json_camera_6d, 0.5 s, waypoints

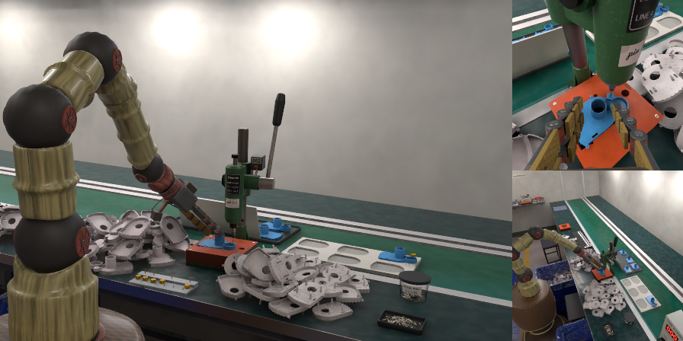R -125 166 1673, 57 63 53, 56 18 -81, 44. Base. Camera 596, 3 -98 -20
{"arm": {"position": [-0.125, 0.166, 1.673], "rotation": [0.605, -0.755, 0.253, 0.559, 0.176, -0.810], "gripper": 0.044}, "base": [0.000, 0.000, 0.000]}

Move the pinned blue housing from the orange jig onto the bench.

{"arm": {"position": [-0.111, 0.181, 1.684], "rotation": [0.602, -0.755, 0.259, 0.565, 0.174, -0.806], "gripper": 0.044}, "base": [0.000, 0.000, 0.000]}
